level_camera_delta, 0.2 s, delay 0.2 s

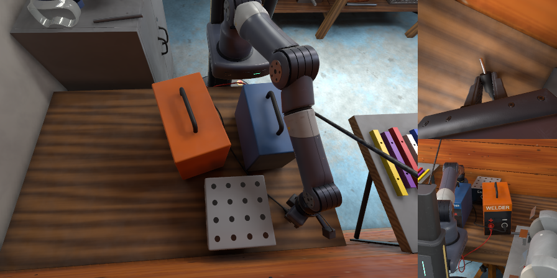R 316 716 23, 5 98 -18, -73 -8 -67, 22. Base. Camera 732, 3 91 40, 100 -3 0

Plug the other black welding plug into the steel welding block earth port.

R500497505500498500478
